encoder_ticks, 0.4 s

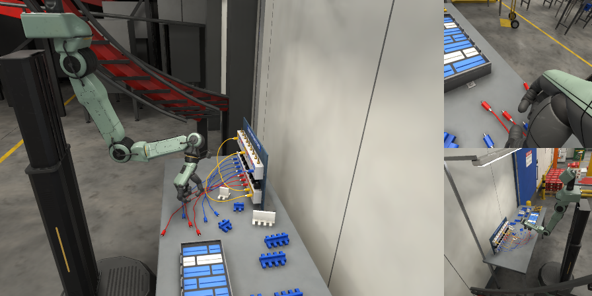R joints 14 13 93 -31 -113 137, 500 -228 114, 31 -20 -93, -88 -43 -20, 14, tips 22 33 129, 23 80 130, 8 52 89, -14 48 80. Torso joints 826. Base. Camera 387 -1327 885, 19 88 -43, 98 -21 1
2209,2191,3106,1695,757,3605,14,22,33,129,23,80,130,8,52,89,-14,48,80,826,0,0,2048

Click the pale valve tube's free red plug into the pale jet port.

2291,2130,3069,1710,756,3742,14,22,33,129,23,79,130,8,52,89,-14,48,80,826,0,0,2048
